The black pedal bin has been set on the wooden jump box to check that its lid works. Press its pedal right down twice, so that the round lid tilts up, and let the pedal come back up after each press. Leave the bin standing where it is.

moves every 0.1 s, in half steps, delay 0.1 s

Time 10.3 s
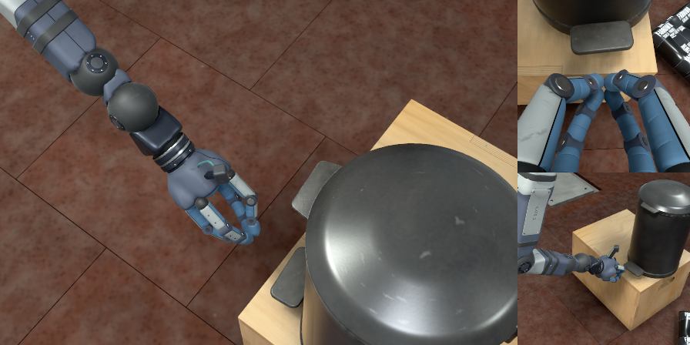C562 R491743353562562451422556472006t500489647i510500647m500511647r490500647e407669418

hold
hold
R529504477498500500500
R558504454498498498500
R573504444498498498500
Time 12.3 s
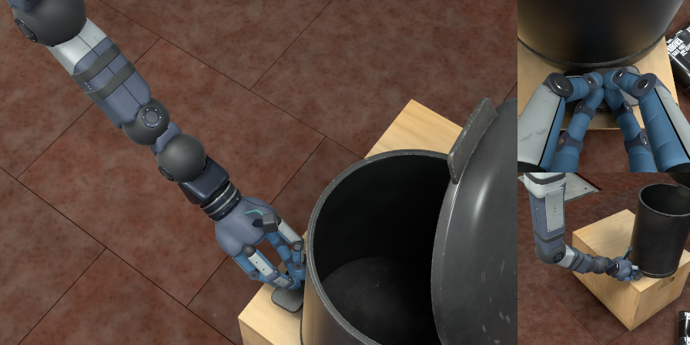C562 R508756340564559450424557470004t500488647i512498647m502508645r492498645e428674402

Rt500501499
Rm493506502r493508503
Rm493506503r493508504
Rr492508504
Rm492506503r492508504
R498506500m492507503
R498500502r491509504
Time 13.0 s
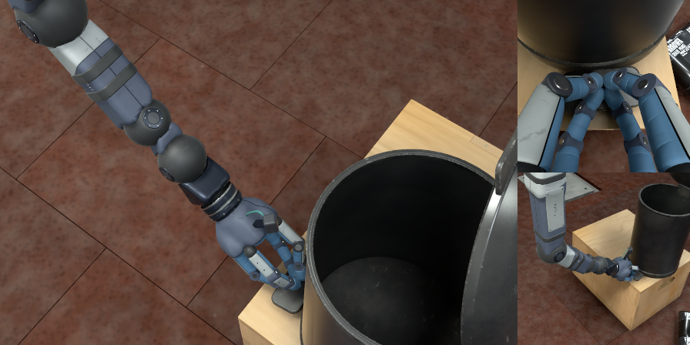C562 R508756340564558450424557469005t500488647i512499647m501509646r492499646e429674401

R498494502m492507503r492508504
R496490502t500501500
R496488504t500501500m496503501
R498486504m499499500
R500482500m502495498r500502500
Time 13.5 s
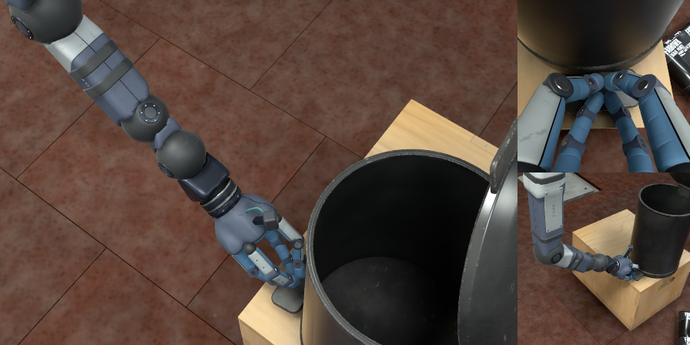C562 R508753340563559450423556470011t500489647i511500647m494516649r484506649e427674403

R500484500m503494498r502502499
R500486500m503495498r504498498
R500488500m503497499r505498498
R500490500m502498499r504497498
R500492500r503497498
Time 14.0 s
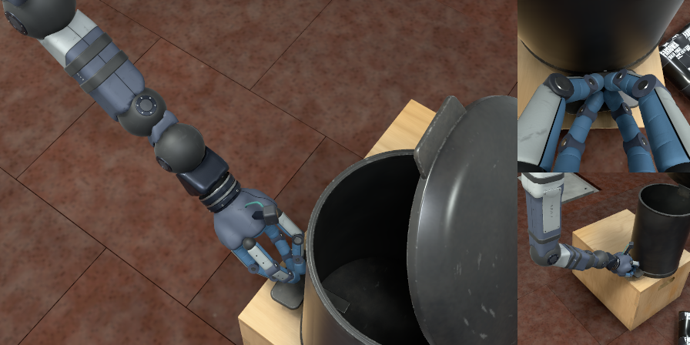C562 R508749340563559450423556470006t500489647i511500647m500511647r487504648e425674405

R500492500
R500494500
R500494500
R500494500
R500496500
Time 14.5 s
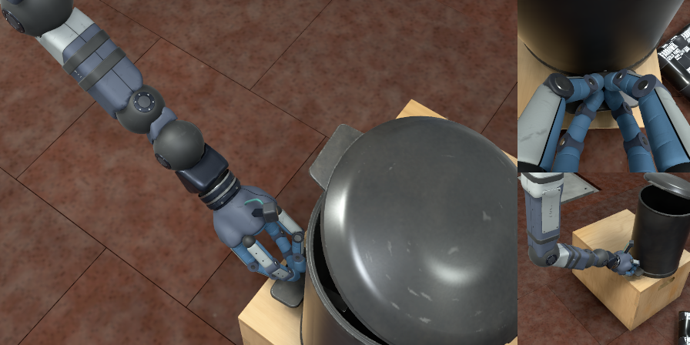C562 R508747340563559450423557470005t500489647i511500647m500511647r489501647e423674406

R500498500
hold
hold
R500506500
R500514500
R500518498
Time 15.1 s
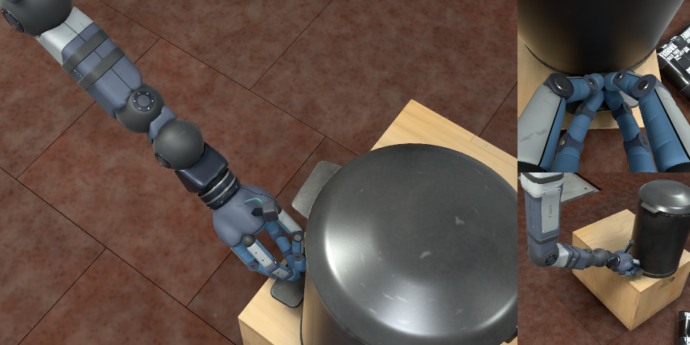C562 R508747340563559450423556470005t500489647i511500647m500511647r489501647e423674406

R500520500
R498528500t500501500r499501501
R500534498
R500536498m496502501r496504502
R500534498t500502499m495503501r495505502
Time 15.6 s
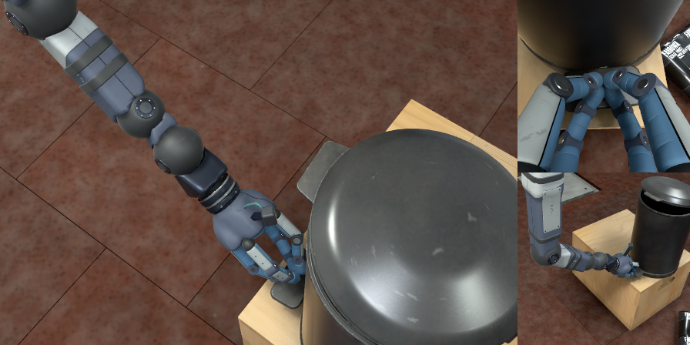C562 R508751340564559450424557470004t500488648i512498647m503507645r493497645e426674404

R502532498m494504502r494506503
R500528498m494505502r493507503
R500522498m493505502
R500518498m493505502r492508503
Rm493505502
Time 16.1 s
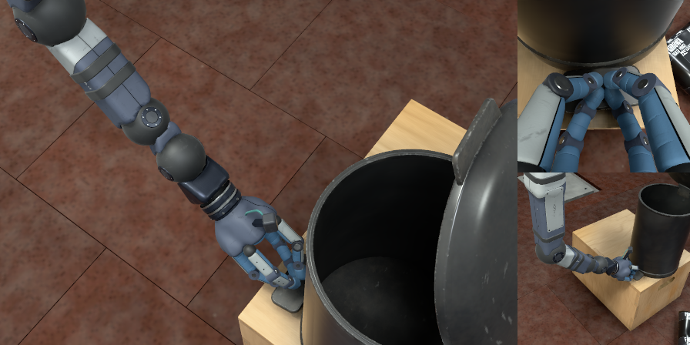C562 R508756340564559450424557470005t500488648i512498647m502508646r492498645e429674402

Rm493505503
Rr492508504
R498512502
Rm493506503r492508504
R498506502
R498500502
R498494502m493506503r492508504
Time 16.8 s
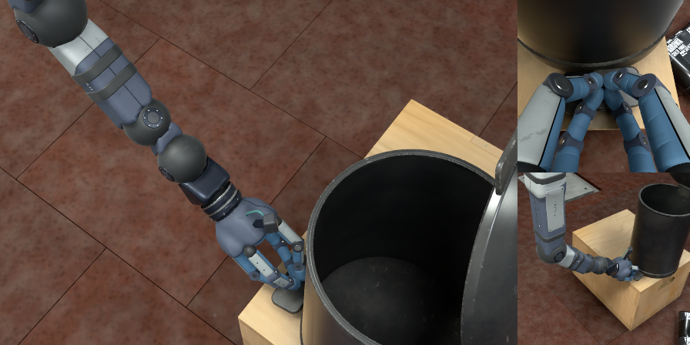C562 R508756339564558450424557470005t500488647i511499647m500509646r491499646e429674402

R496488502
R496484504r495505502
R498480502m501497499
R500478500m503495497r500502499
R500476500r502502499
